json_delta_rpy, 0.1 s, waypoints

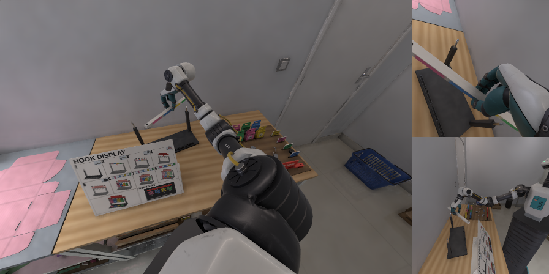R 554 -483 303, -1 4 -100, 99 17 0, 15, tips 17 31 125, 20 62 126, 3 61 125, -10 40 66, -21 39 59. Base. Head -56 46. Camera 38 -73 732, 39 -57 -72, -82 -57 0

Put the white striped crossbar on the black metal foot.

{"arm": {"position": {"x": 59.7, "y": 4.1, "z": -17.6}, "rotation": {"roll": -1.8, "pitch": -0.6, "yaw": -20.8}, "grip": 0.01, "thumb": {"thumb_x": 0.6, "thumb_y": 14.0, "thumb_z": -4.0}, "index": {"index_x": -0.2, "index_y": -6.9, "index_z": -2.0}, "middle": {"middle_x": 0.6, "middle_y": -5.7, "middle_z": -2.6}, "little": {"little_x": 0.2, "little_y": 0.0, "little_z": 0.1}}, "base": {"forward": -0.3, "left": -0.1, "turn_left": 0.0}, "head": {"pan": 0.1, "tilt": -0.1}}
